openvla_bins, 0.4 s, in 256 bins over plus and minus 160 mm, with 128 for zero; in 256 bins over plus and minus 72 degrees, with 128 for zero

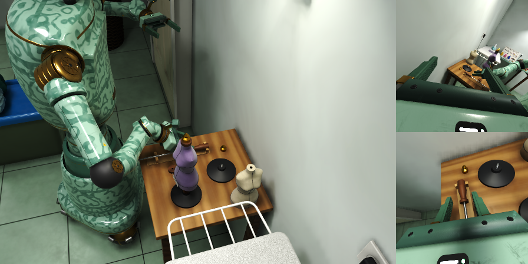R -38 41 1350, 73 25 63, 28 73 -63, 46. L -129 -423 1444, 69 59 -42, -69 39 -60, 110. Base. Camera 1093, 3 -68 -74

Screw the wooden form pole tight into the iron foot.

139 138 146 127 129 128 106 128 128 128 128 128 128 255 128 128 128
